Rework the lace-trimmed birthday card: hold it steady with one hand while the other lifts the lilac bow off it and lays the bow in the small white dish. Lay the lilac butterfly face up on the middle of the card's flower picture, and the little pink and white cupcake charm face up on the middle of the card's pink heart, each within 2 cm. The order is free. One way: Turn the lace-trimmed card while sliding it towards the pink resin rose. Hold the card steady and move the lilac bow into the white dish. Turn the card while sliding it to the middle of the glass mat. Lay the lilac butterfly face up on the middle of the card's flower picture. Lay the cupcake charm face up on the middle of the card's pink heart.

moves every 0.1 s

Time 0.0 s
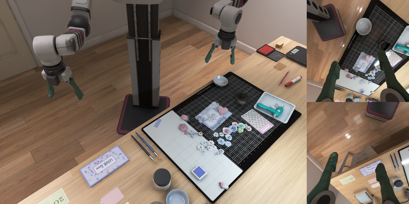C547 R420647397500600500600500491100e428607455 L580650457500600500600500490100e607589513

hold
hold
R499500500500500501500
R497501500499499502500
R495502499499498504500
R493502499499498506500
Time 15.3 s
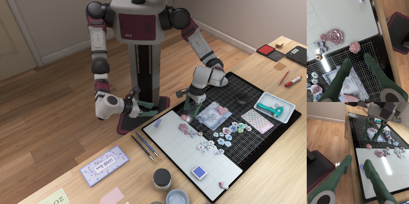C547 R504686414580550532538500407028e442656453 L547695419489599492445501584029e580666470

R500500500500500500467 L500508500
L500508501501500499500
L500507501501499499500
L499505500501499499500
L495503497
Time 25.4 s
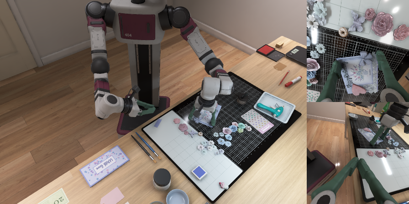C547 R504685415580550532538499407000e442656453 L560699409500600499406500533093e578662463

L500513501501486500500
L500513500500489500500
L500512500500492500500
hold
hold
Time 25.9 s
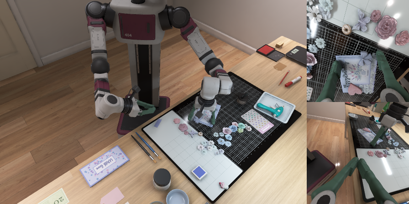C547 R504685415580550532538499407000e442656453 L560699409500600499403500523093e578662463

L500504500501498500500
L499495499500500500500
L499487498499504502500
L498481499497508503488
L497486498497512502500
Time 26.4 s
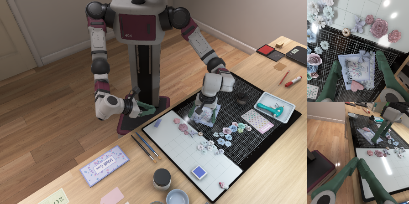C547 R504685414580550532538500407000e442656453 L559693409497600497405498531092e579660462

L497494496499515501500
L497500495500517501500
L497501496500517500500
L496500496499517500500
L496500497499515500500
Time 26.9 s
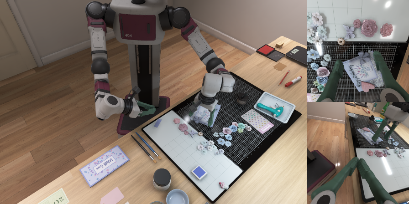C547 R505686414580550532538500407000e442656453 L557693406496600498420498560080e578659460

L498500498500509500500
hold
hold
hold
L500506501501500499500
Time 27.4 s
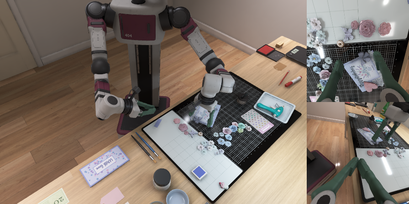C547 R505685414580550532538500407000e442656453 L557693406496600498423498564080e577659460

L500513501502500498500
L501515501502499498500
L501514501502499499500
L500511501501500499500
L500509501
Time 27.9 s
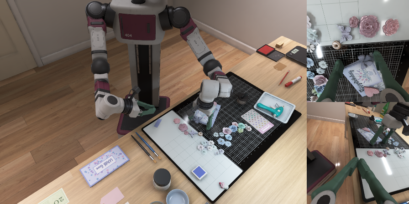C547 R504685415580550532538500407000e442656453 L557699406498600501423498563080e575662460

L501509500500497500500
L503509500500494500500
L505509500501491499500
L507509500501489499500
L508509500500488500500
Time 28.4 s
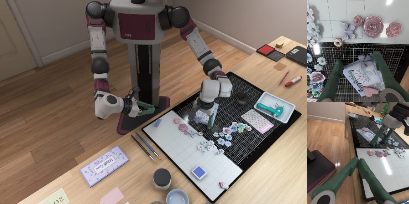C547 R504685415580550532537499407000e442656453 L558699406498600501416498554081e575662460

L509509499500487500500
L509509499501487499500
R501501498 L509509499501487499500
R502501498 L509509498501487499500
R502502498 L509509498501487499500
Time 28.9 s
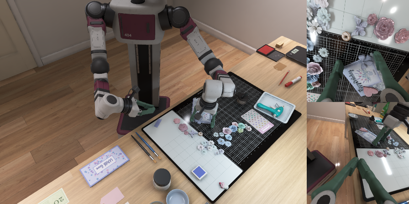C547 R504685415580550532538499407000e442656453 L560699406498600501406498535080e577661461

L509509498500489499500
L508509498500491499500
R501501498
L504509499
hold
hold
